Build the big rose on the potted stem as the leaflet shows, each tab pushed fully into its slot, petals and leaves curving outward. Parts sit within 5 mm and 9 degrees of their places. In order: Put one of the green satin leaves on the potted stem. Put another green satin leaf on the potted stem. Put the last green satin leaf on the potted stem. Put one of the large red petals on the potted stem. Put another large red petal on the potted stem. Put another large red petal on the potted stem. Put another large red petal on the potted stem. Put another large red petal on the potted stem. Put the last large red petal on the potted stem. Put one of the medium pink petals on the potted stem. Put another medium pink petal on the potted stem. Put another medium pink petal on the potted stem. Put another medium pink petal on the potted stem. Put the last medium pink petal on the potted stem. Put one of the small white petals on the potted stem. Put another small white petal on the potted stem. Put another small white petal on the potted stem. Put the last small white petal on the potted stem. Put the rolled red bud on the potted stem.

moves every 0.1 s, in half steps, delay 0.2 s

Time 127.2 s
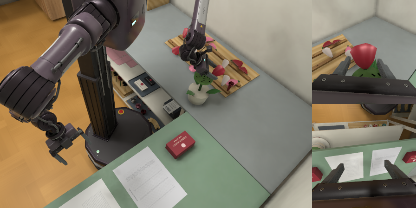C554 R440724346539591485571481568110e440600327 L597713460582558500493510401072e569628524

L446490577481484537500e445490602
L442508596477482544500e445440609
L443522598473480542500
L443532598471478538500
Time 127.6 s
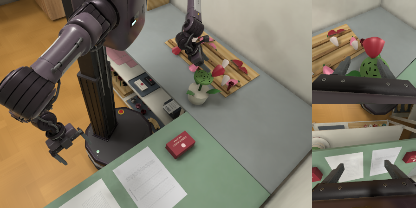C554 R440724346539591485571481568110e440600327 L586708471570572500500501400072e558632544

L445534595472478528500
L450536594476478518500
L455540597482478508500
L460544597488478500500
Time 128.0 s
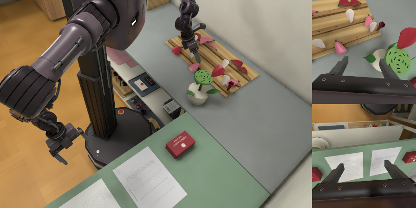C554 R440724346539591485571481568110e440600327 L574715492547588494518483403084e538616568

L462548596495478493500
L466552598504478486500
L468554599516480481500
L468556599525484477500
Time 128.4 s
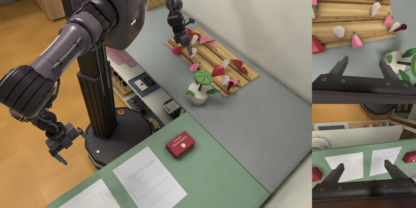C554 R440724346539591485571481568110e440600327 L565724513547588493535474410084e524609575

L470560598533486475500e542592471
L471562597537488476500
L471568590544492477500
L478568577544496480500e499632442
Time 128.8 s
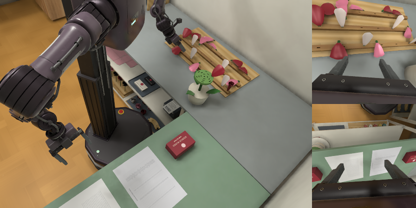C554 R440724346539591485571481568110e440600327 L559737536561578514542483411084e530620571

L485562554534496485500
L490550533524498491500
L496528514
hold
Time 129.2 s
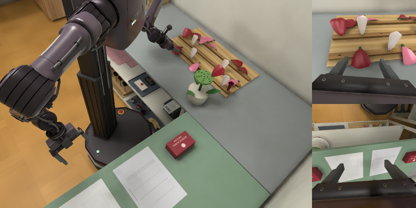C554 R440724346539591485571481568110e440600327 L554751553570561537544503410084e531646561

L501502498
hold
L502502501500498500500
L506514501501496498500
